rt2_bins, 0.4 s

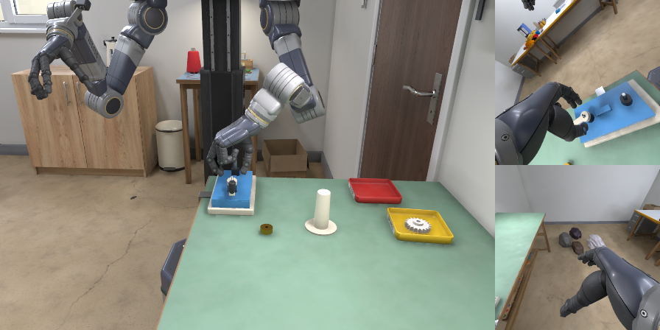R 498 -276 279, 27 49 -83, 92 -39 7, 96, tips 15 -12 123, 21 106 124, 4 106 125, -13 107 122, -28 104 102. L 526 112 98, 0 0 -100, -12 99 0, 39, tips 15 -20 124, 23 -74 125, 7 -74 125, -10 -41 65, -21 -39 59. Base. Camera 1362 220 459, -92 -8 -38, -9 100 1

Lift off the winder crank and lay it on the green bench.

0 128 128 128 128 128 128 0 128 128 128 128 128 128 128 128 128 128 128 128 128 128 128 128 128 117 128 128 128 169 128 124 128 128 132 128 128 131 128 128 128 128 128 128 128 128 128 128
